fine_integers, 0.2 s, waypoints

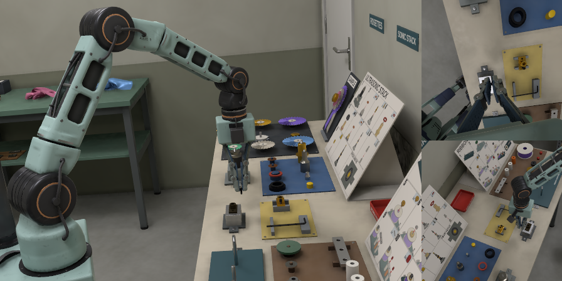R 506 195 93, 0 0 -100, 97 -23 0, 7. Base. Camera 131 -1048 646, 23 92 -31, 96 -27 -10
50647,19518,9296,24584,19543,-35,678,0,0,0

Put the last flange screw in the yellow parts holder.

56040,19859,9396,25087,18893,-35,5,2,-3,0
